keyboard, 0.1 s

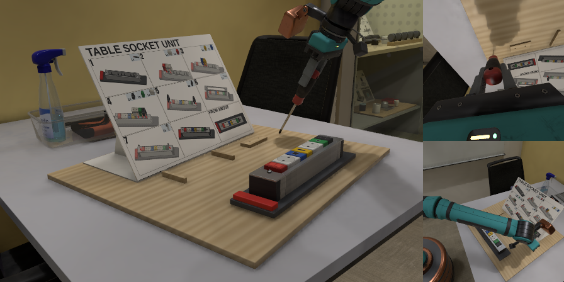R 237 169 1010, -35 89 29, -64 0 -77, 31. Camera 335, -1 30 95, 100 3 0

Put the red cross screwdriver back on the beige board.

> d9 f9 s8 x31
